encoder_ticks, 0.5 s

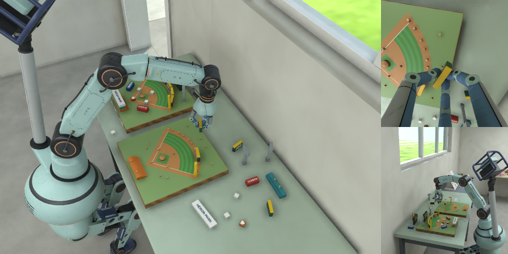R joints 33 21 74 7 81 -1, 444 -265 103, -9 7 -99, 84 -54 -11, 8, tips 0 -17 147, 7 7 145, -7 6 145. Torso joints 109. Base. Camera -184 -1012 1154, 41 54 -74, 79 -61 -1
2422,2290,2890,2131,2968,2031,8,0,-17,147,7,7,145,-7,6,145,109,0,0,2048

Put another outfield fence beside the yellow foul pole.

2605,2291,2928,2151,2959,1953,0,0,-7,143,3,1,142,-2,1,141,109,0,0,2048
